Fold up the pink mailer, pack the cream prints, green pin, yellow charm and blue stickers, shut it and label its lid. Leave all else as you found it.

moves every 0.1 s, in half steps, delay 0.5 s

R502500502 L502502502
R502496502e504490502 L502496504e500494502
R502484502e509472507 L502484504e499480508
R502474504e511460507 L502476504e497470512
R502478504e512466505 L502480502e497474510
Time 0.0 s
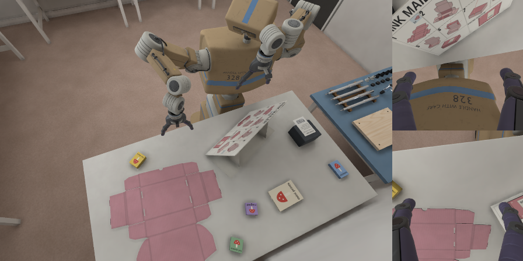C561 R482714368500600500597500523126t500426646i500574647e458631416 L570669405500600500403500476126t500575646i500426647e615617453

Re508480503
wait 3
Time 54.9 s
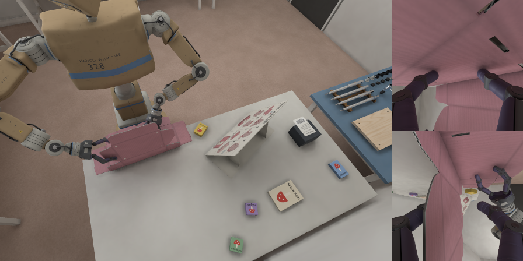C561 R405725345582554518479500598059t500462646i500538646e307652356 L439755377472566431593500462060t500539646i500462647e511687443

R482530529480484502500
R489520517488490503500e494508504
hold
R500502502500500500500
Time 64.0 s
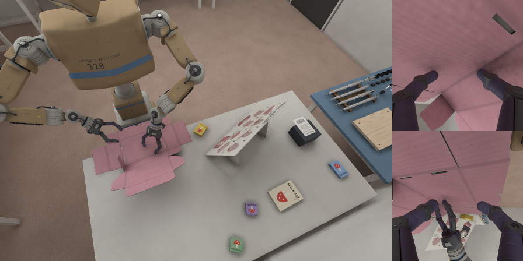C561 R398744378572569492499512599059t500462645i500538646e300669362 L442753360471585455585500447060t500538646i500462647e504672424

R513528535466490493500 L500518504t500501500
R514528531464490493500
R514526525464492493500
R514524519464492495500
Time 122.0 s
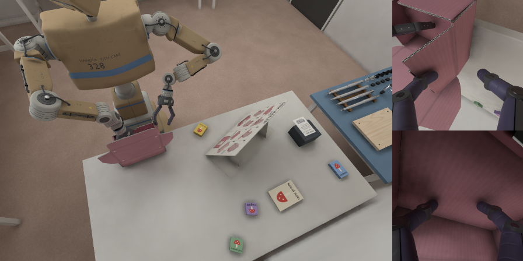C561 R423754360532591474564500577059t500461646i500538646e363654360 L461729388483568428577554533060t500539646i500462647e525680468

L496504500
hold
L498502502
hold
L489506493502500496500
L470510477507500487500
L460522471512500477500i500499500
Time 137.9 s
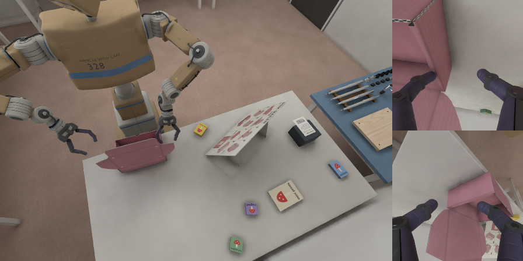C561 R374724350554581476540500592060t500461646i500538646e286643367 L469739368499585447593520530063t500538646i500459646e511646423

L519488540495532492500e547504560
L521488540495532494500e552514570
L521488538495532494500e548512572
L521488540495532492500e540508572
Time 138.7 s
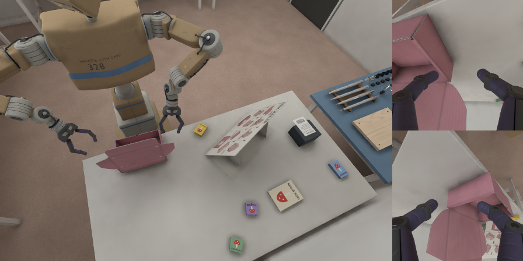C561 R374724350554581476540500592060t500461646i500538646e285644367 L473729377492583445599512503060t500538646i500462646e522641437

L517488536495528494500
L510494523496518496500
hold
L500502502
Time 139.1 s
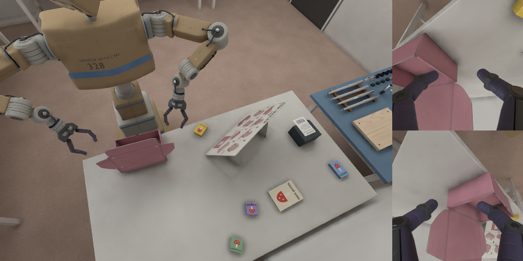C561 R374724350554581476540500592060t500461646i500538646e286643367 L478726385483582445598506479060t500538646i500462646e530643453

hold
hold
hold
L500502502
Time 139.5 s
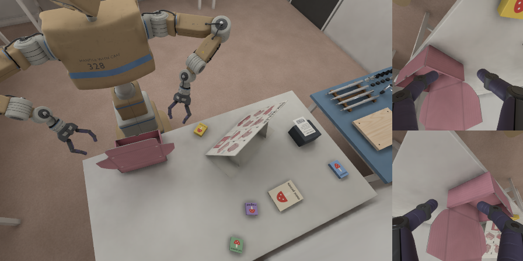C561 R374724350554581476540500592060t500461646i500538646e286643367 L481724392476580446592500461060t500538646i500462646e533644466

L502502502
hold
L502500502
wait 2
R508486503502500502500t500491500i500510500
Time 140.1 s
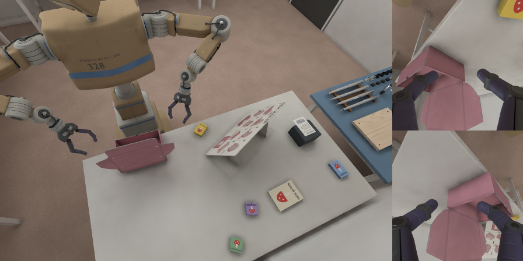C561 R374724350554581476540500592060t500461646i500538646e286643367 L481724392476581446592500460060t500538646i500462646e533644466

R518468503504500506500t500479500i500522500
R524454504503500510500t500472500i500531500
R528448504503500510500t500478500
R526452506505500510500
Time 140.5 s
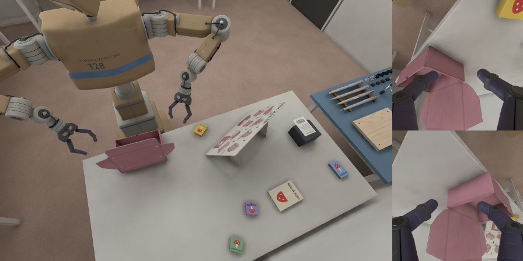C561 R374724350554581476540500592060t500461646i500538646e286643367 L482724392476581446592500460060t500538646i500462646e533644467

R522460506505500508500t500495499
R512476503502500506500
hold
hold
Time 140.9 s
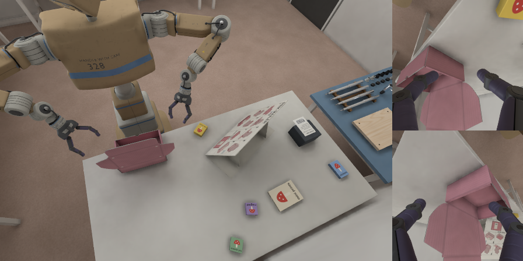C561 R378716350550584478540500592109t500437647i500563647e291638364 L482724392476581446592500460060t500538646i500462646e533644467

hold
hold
B500503505
B500509514
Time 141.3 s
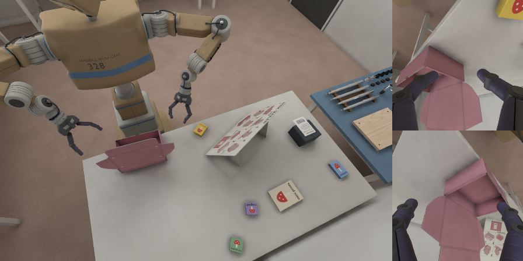C561 R382709351546587480540500592124t500429646i500570647e299629361 L482724392476581446592500460060t500538646i500462646e533644467

B500515523
B500521532
B500528541
B500533550
B499537556
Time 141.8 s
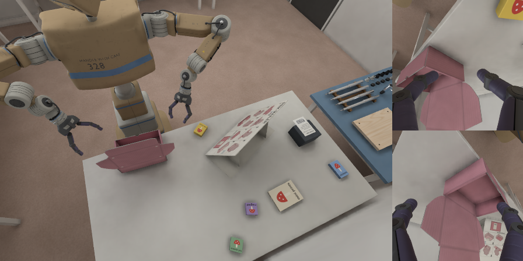C561 R383709351546587480540500592124t500429646i500570647e300629361 L482724393477581446592500461060t500538646i500462646e533644468

B499542564
B498546570
B498549575
B498551577
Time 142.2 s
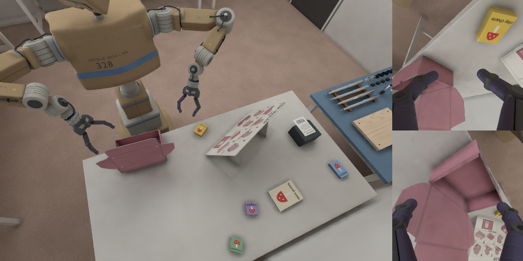C561 R401709353547587485531500595124t500429646i500570647e318629356 L497724405482581444595500470060t500538646i500462646e540644485

B498552578
B498553580
B498553580
B497552580
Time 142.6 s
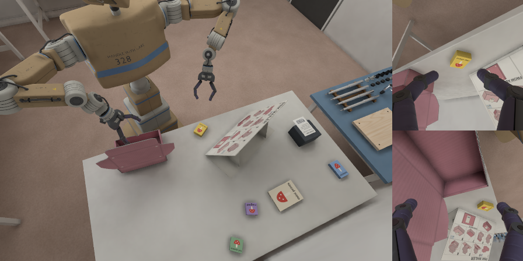C561 R436709364549587494512500599124t500429646i500570647e354629351 L521724433493581441599500488060t500538646i500462646e548644520

B497550576
B498548572
L498502500 B499544567
B499540562
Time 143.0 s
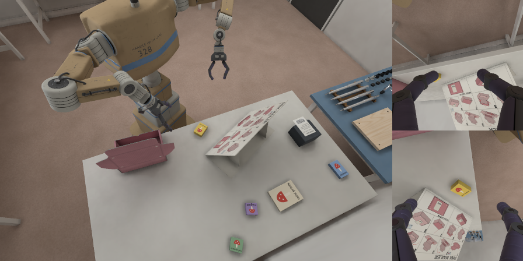C561 R477709388549587506488500599124t500429646i500570647e401629355 L543724474507581441599500512060t500538646i500462646e549644565

B499536555
B500532547
B500526538
B500520530
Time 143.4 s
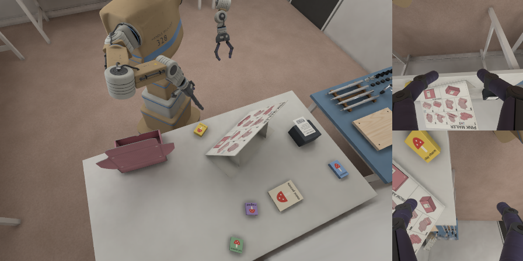C561 R507709416547587516468500595124t500429646i500570647e444629370 L553724514519581444595500533060t500538646i500462646e539644609

B500514522
B500507512
B501501504
B504497503
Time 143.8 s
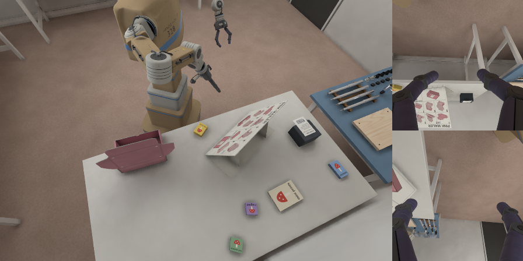C561 R530709447543587524450501587124t500429646i500570647e473629386 L556724552530580449586501551060t500538646i500462646e526644638

B509494505
B515492508
B519489512
B524485516
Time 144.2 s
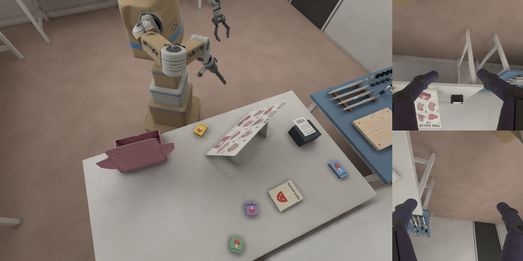C561 R536709459541587527444501583124t500429646i500570647e483629394 L555724566533581451583501556060t500538646i500462646e519644649

B528483518
B532481520
B536479522
B539477525
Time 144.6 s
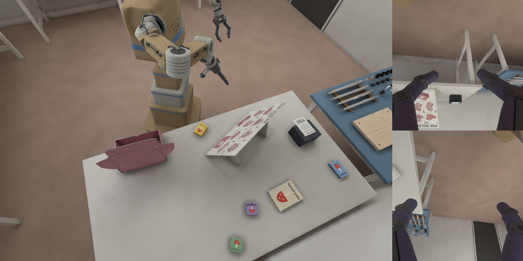C561 R541709457541587528443501582124t500429646i500570647e489629392 L557724564534581451582500558060t500538646i500462646e520644647

B541475527
B543474528
B546473529
B548473530
